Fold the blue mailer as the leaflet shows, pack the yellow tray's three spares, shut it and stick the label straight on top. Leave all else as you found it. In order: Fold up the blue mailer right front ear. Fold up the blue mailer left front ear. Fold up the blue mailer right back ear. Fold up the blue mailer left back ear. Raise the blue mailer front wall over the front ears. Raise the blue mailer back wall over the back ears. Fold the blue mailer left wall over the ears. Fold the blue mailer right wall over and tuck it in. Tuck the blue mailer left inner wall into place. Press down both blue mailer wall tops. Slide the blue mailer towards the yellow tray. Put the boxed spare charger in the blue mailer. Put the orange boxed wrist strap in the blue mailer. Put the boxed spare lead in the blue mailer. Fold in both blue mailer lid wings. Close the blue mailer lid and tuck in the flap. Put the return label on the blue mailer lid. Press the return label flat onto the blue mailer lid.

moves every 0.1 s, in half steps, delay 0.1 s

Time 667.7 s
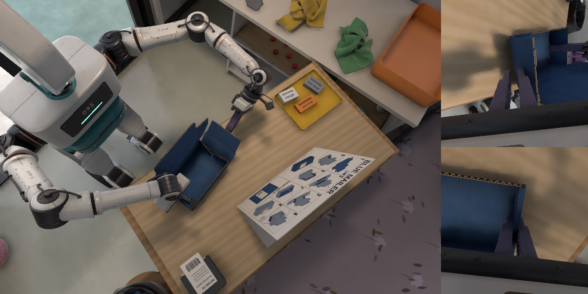C573 R475772279501600499439500421008e404686262 L520757339457570444457429444014e494708427

L471494465
L468494458
L467492456
L467496456
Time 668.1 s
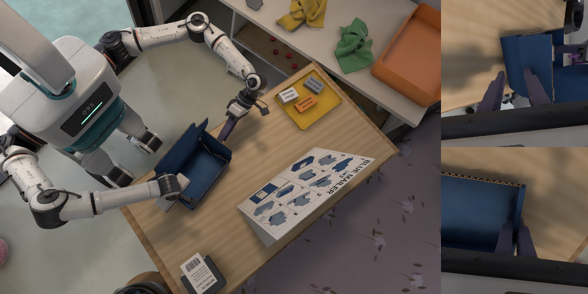C573 R475772279501600499439500420008e404686262 L515755332457571444457429444040e494708426

L471510460500500500500
L475522466503500499500
L482524475511500492500
L487522482523500483500
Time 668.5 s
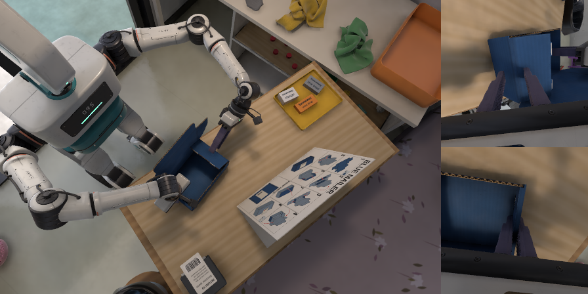C573 R475772279501600499439500420008e404686262 L509757324458572444457430443040e495707423

L495520493530500477500
L497522496530500477500
L499526497530500477500e496458455
L499528497532500478500
